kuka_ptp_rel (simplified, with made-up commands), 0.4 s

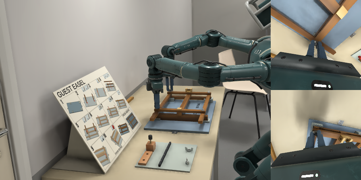R joints 106 11 -112 63 -67 81 113, 563 -66 862, 0 -1 -100, -91 -41 0, 11. L joints 93 36 -88 72 -89 95 -121, 565 232 861, 0 0 -100, -39 92 0, 11. Torso joints 257. Base. Camera 214 1632 1323, 30 -92 -26, -95 -29 -6

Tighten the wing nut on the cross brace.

R: PTP_REL {A1 2.47, A2 -1.43, A3 -5.02, A4 -0.64, A5 4.97, A6 -2.14, A7 37.73}
R: GRIP(0.3)
L: PTP_REL {A1 -0.30, A2 0.19, A3 0.60, A4 0.41, A5 -0.52, A6 -0.14, A7 -39.04}
L: GRIP(0.3)
